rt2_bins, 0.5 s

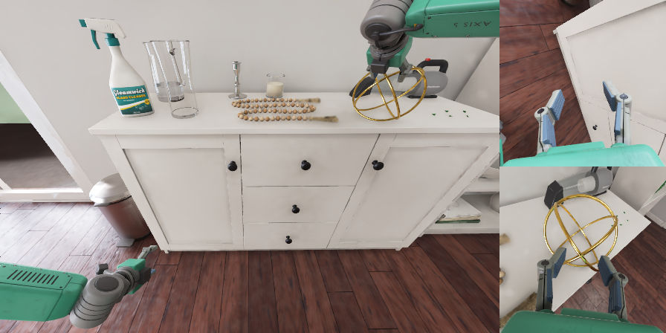R 693 -388 802, 56 -60 -58, -73 -68 0, 54. L 436 331 276, 73 -1 -68, 68 -1 73, 65. Base. Head 0 36. Camera 130 1 896, 81 0 -59, 0 -100 0

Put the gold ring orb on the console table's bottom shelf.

0 135 121 121 128 128 128 135 128 128 128 128 128 128 113 128 128 128 128 128
